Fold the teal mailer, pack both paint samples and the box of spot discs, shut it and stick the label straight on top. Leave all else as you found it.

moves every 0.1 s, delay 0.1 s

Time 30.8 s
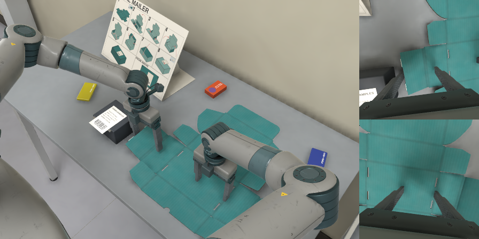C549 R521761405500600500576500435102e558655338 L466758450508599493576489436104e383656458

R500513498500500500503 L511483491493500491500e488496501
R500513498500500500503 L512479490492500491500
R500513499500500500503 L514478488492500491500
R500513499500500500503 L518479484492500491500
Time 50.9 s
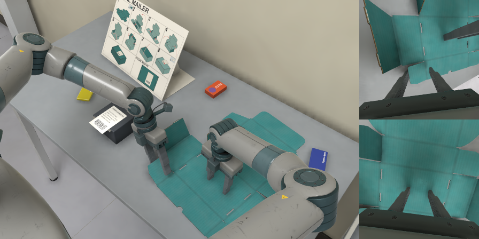C549 R526761408500600500567500426061e558657338 L479755421520595477564469429068e388663457

L516481481499500499500
L519483478498500498488
L523487474497500497500
L525493471495500496481
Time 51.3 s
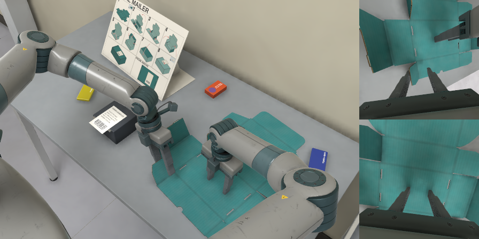C549 R527761408500600500567500426061e558657338 L484749415521595476563468430055e392661457

L524505471494500495500e517514494
L523515474493500494494e514519493
L517523480494500495500
L512525486495500496500
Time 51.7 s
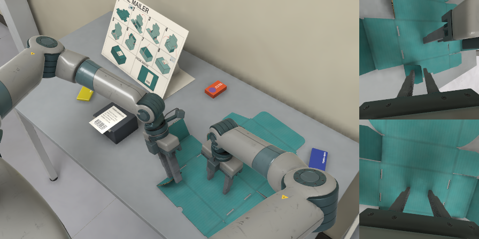C549 R527761408500600500567500426061e558657338 L492751407526592470561460432030e398664455

L506519492497500497500
L502508497
L498488502501500500500
L494469506503500502500
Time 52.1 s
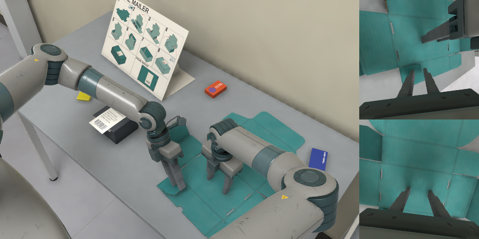C549 R527761408500600500567500426061e558657338 L494756404529590467560456433030e399670454

L489450512505500504500
L484442519506500505503e494456511
L475449529506500506500
L466462538505500505519
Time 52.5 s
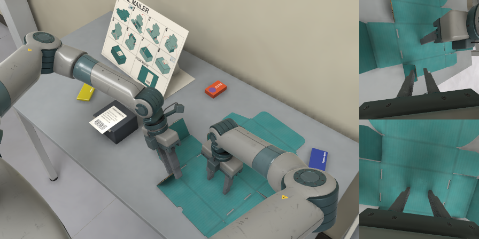C549 R527761408500600500567500426061e558657338 L490742408526593472562462431033e397661456

L460477545504500505500
R500506498501500499500 L461488544503500503516
R498494496504500496500 L472495532
R497479493507500492514
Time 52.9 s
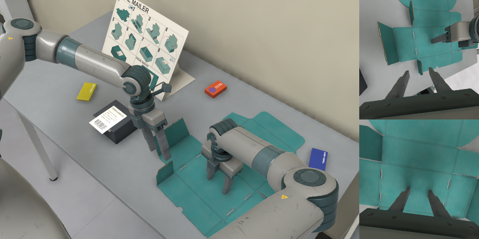C549 R527761408500600500567500426061e558657338 L478734422522595477563468430066e385652459

R496460489511500488500e512468491
R496446487513500485529e513458490
R495443486513500485500
R494450488511500487514
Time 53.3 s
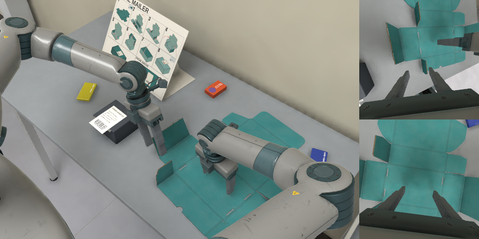C549 R526749405514598512567500426094e562649335 L476734425521595477563469429066e381651459

R496466492508500491500
hold
hold
hold
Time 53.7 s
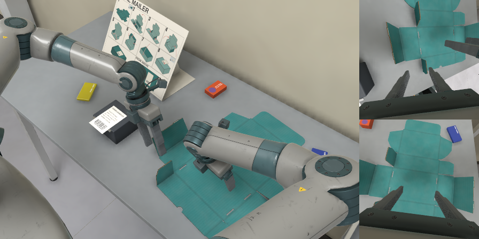C549 R524738403523595521567500426108e564640333 L476734425521595477564469429066e381651459

R500499498
hold
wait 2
R520497497500500505500 L518502495503500503500e531498499
R541495495500499511491 L538505490506500506500e560498496
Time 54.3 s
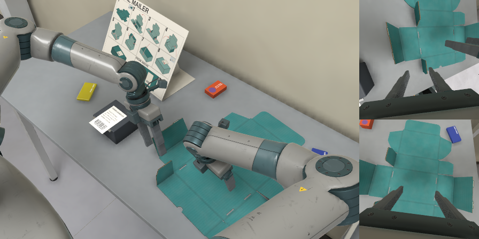C549 R524738403523595521567500426108e564640333 L476734425521595477563469429066e381651459

R563494493501498517500 L558508484509500508500e586497491
R574496491502498520488 L569510481511500509497e597498483
R578497491502498521500 L573510481512500509500
R578496492503498521489 L572510482512500509500
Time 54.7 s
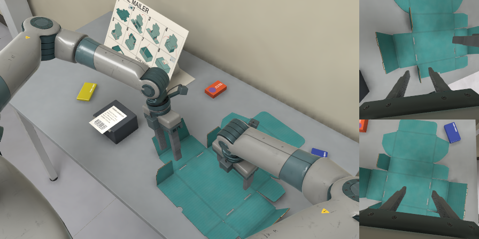C549 R540737402508597521568510427087e572639318 L491736422513598484565479427063e403650457

R574497493503498520500 L566514483511500509500
R566497494503498518490 L559520484510500508497
R545498496502498512500 L542530489508500505500
R523498498 L523540493e537521473
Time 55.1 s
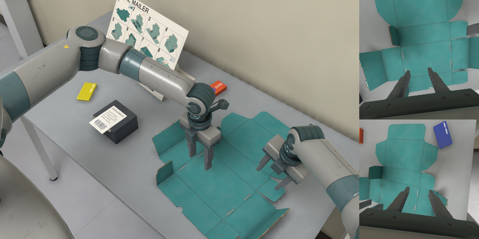C549 R565736400485596522565527428066e577644303 L514741417502600496567495426060e434651446

L508545498e517526483
R499498500500500500500 L500545501
L498536501
L499526500
